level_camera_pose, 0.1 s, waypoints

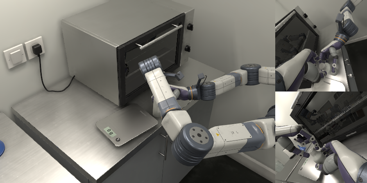R 90 833 985, -74 20 -64, -66 -7 75, 33, tips 14 22 124, 21 69 125, 3 70 125, -13 69 121, -28 66 109. L 90 785 982, -1 100 3, -28 2 -96, 17, tips 15 -24 124, 15 -69 125, 7 -44 65, -10 -42 58, -22 -41 52. Camera 909, 0 62 78, 100 0 0
R523708496426520436434493575033t500500500i500500500m500500500r500500500l500500500 L522696495499600503472502404017t500500500i500500500m500500500r500500500l500500500

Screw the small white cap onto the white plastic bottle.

R523708496426520436434494575018t503543482i499476491m501487496r501493498l500501500 L522697495499600503475502403019t500502500i500498500m500500508r500501507l501502505
